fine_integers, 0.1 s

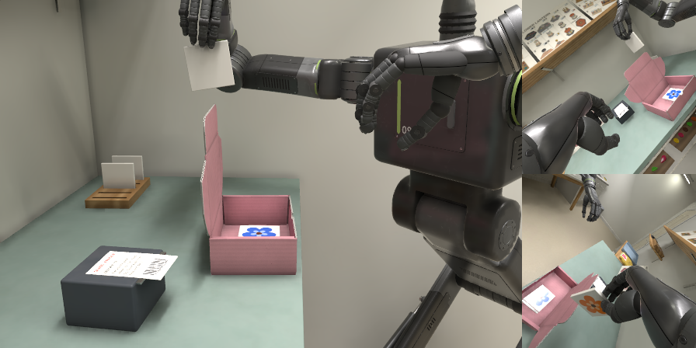R 408 -277 1198, 17 0 -99, 49 87 9, 3, tips 16 39 123, 21 57 125, 4 56 124, -13 52 122, -28 54 109. L 418 167 1094, 21 -37 -91, -45 78 -42, 30, tips 15 -24 124, 21 -69 125, 4 -69 125, -12 -70 122, -27 -72 109. Base. Camera 870 524 1200, -57 -78 -28, -81 59 -1
40820,-27681,119775,7591,28799,694,305,1624,3852,12310,2123,5683,12485,407,5632,12450,-1255,5185,12154,-2757,5404,10907,41835,16674,109448,-7671,28616,-6350,2992,1487,-2427,12441,2102,-6910,12510,396,-6927,12538,-1235,-7016,12187,-2717,-7214,10928,0,0,0

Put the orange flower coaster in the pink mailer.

37529,-23760,119817,7456,28733,72,0,1626,4964,11883,2047,4934,12209,437,5155,12213,-1255,5252,12155,-2756,5481,10907,41833,16708,109436,-7674,28622,-6335,3020,1528,-2490,12412,2105,-6849,12514,398,-6971,12552,-1236,-6995,12184,-2718,-7273,10926,-6,2,1
